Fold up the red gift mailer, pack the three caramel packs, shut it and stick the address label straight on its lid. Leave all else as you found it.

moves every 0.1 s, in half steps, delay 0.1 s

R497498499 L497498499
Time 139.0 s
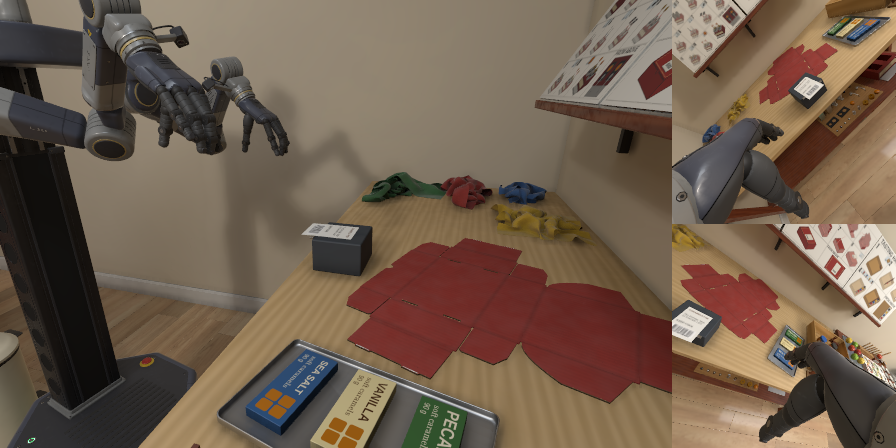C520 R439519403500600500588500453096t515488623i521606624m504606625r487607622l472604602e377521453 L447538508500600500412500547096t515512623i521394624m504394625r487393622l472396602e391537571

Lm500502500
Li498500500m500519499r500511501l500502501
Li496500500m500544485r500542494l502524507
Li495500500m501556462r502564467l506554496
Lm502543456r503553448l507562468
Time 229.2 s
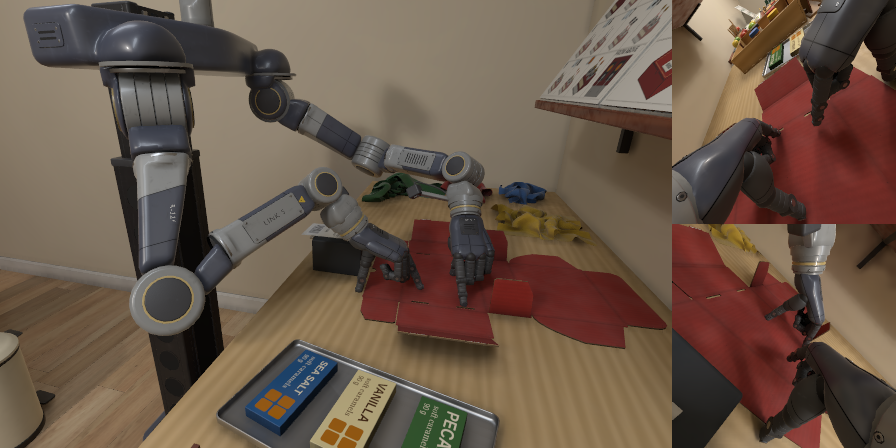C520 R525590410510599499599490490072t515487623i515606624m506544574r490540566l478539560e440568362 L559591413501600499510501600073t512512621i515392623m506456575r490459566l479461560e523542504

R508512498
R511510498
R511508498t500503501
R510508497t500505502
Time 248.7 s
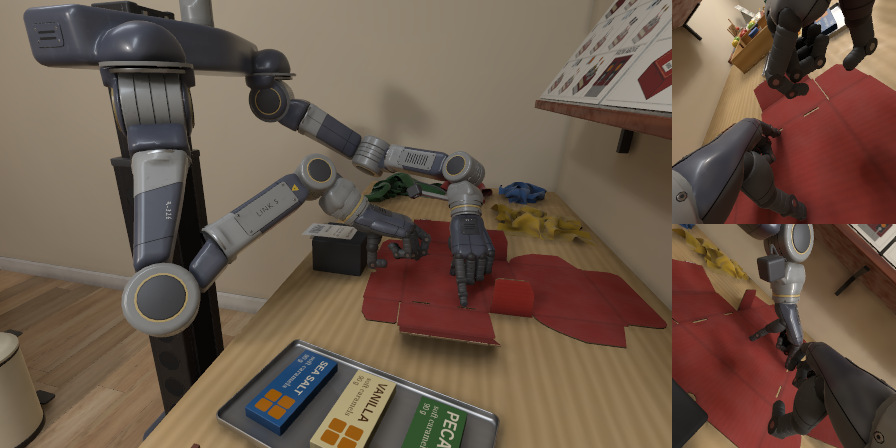C520 R529578409525597498597475496031t516515607i516579608m506544574r490540566l479539560e440566359 L559591413501600499510501600073t512512621i515392623m506456575r490459566l479461560e523542504

R475512505 L496476505t503487500i500512501e506488506
R474512506501500502500 L498472497499502498500t501492494i500506499e508484502
R476512507 L497478483498504489500t501490487
R478514506 L498486473498506485500t500490485i500506489
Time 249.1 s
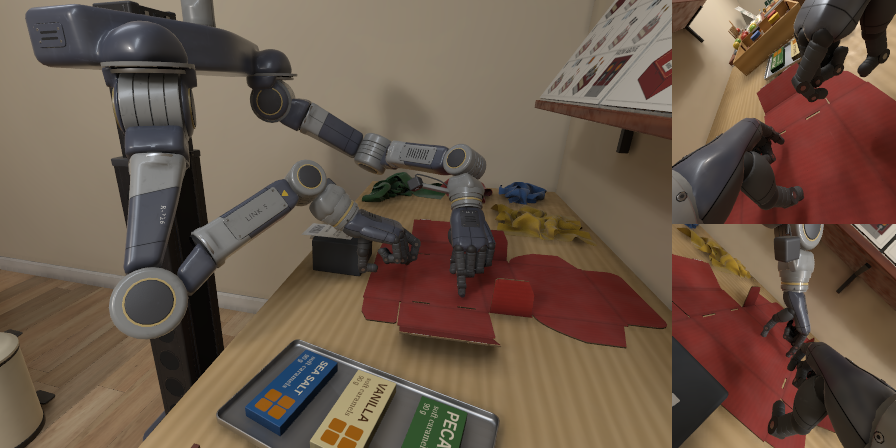C520 R524581410525597499597475496031t516515607i516579608m506544574r490540566l479539560e434568360 L559587413500600499510501599047t516494622i515410627m506456575r490459566l479461560e524540505

R477514504498498501500 L501490469496506486500t499497492i500511483
R480516505 L502492471495506484500t500498496
R481520504 L500492472497506483500t501492498i501508501m500500498r500500498l500500499
R486522504 L500492472497506483500t500498498i500499500m500500499r500501500l500500499
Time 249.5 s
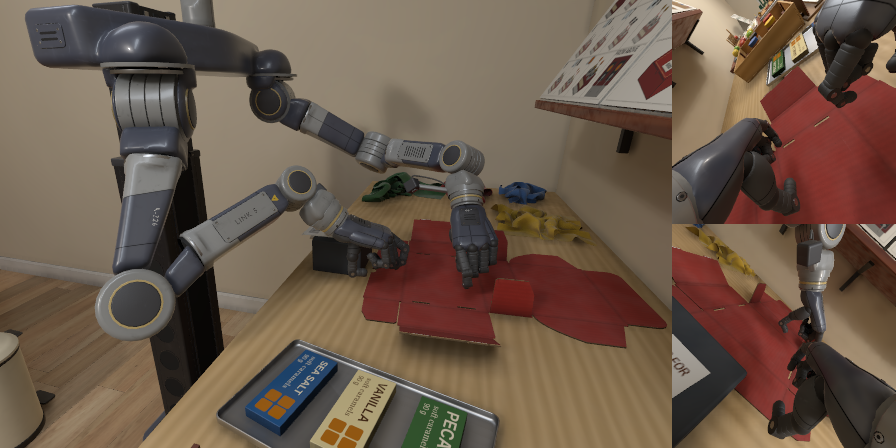C520 R520584411524597499597476497031t516515607i516579608m506544574r490540566l479539560e430568359 L559584407512599497515501599033t515486610i515421611m506456575r490459566l479461560e525539502

R490524503 L499492470498506485500t500497500i501504498r500500499
R494528501501500502500 L502492471498506485500t500492498i502511490m500500497r500500498l500500498
R496526500 L504492472495506484500t500501499i500498499m500500501r500500501l500500501
R497520502 L510496473495504484500t501497498i500501500m500500499r500500499l500500499
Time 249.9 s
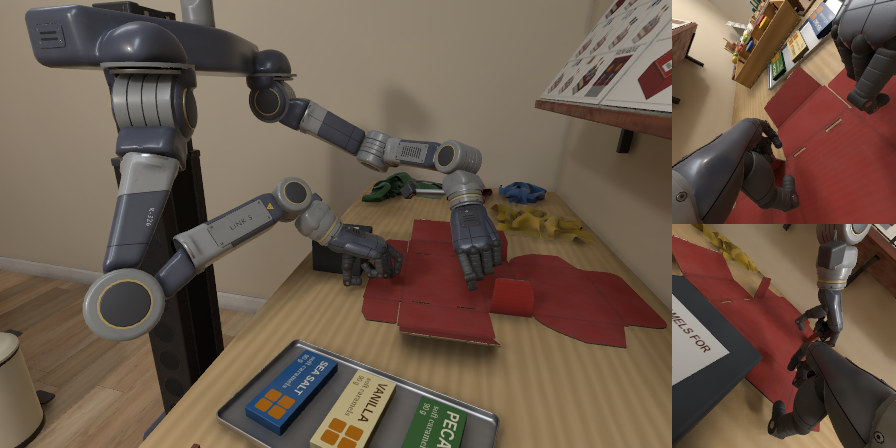C520 R518590411524597499597476497031t516515607i516579608m506544574r490540566l479539560e427567357 L560583400523597495520500598024t516481608i517426609m506456573r490460565l479461559e525538498

L516500477496504486500t500507500i499492500m500500502r500500502l500500502
L523502480498502489500
L526502485497500490500e502488480
L526502489498500492500m500500501e502490480
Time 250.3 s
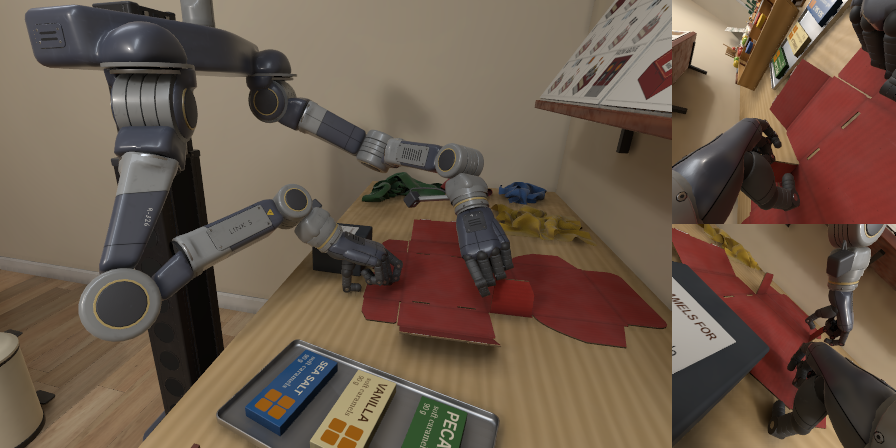C520 R517592411524597499597476497031t516515607i516579608m506544574r490540566l479539560e426567357 L565582394533594492523500597028t516482607i516423608m506456573r490460566l478461559e525537493

L528502493e500492477
R498500501 L522502494
L512502497
L504502500
